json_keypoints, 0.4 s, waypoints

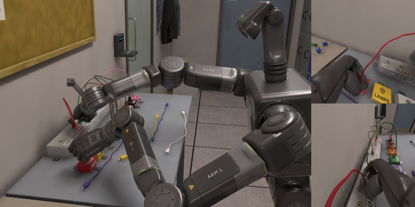R 764 -146 899, 67 -1 -74, -2 -100 0, 1, tips 18 35 106, 19 58 108, 6 44 74, -10 40 66, -21 40 59. L 644 56 879, 42 -51 -75, -77 -63 0, 0, tips 17 -35 106, 18 -58 108, 6 -43 74, -10 -40 66, -22 -39 59. Base. Camera 260 973 1376, 14 -94 -32, -99 -15 1
{"right": {"points": [683.7, -143.8, 987.7, 764.2, -135.3, 898.6, 763.8, -156.0, 898.6], "thumb": [17.9, 35.4, 106.4], "index": [18.7, 58.3, 107.6], "middle": [6.1, 43.9, 74.1], "ring": [-9.6, 40.2, 65.7], "little": [-21.0, 39.6, 59.0]}, "left": {"points": [593.8, 117.9, 968.5, 636.2, 49.8, 878.7, 651.9, 62.6, 878.6], "thumb": [17.2, -35.5, 106.3], "index": [18.2, -58.4, 108.4], "middle": [5.8, -43.1, 74.1], "ring": [-9.8, -39.9, 66.0], "little": [-21.6, -39.4, 59.2]}, "base": [0.0, 0.0, 0.000]}

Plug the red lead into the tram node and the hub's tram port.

{"right": {"points": [684.4, -144.0, 967.4, 764.9, -135.6, 878.2, 764.5, -155.9, 878.2], "thumb": [18.3, 40.0, 104.0], "index": [19.5, 51.3, 104.8], "middle": [6.1, 43.9, 72.1], "ring": [-9.6, 40.2, 63.7], "little": [-21.0, 39.6, 58.0]}, "left": {"points": [594.2, 118.8, 951.1, 636.9, 50.6, 861.5, 652.7, 63.5, 861.5], "thumb": [17.9, -39.4, 103.7], "index": [19.2, -51.2, 105.4], "middle": [5.8, -43.1, 72.1], "ring": [-9.8, -40.9, 64.0], "little": [-21.4, -39.4, 58.9]}, "base": [0.1, 0.3, 0.000]}
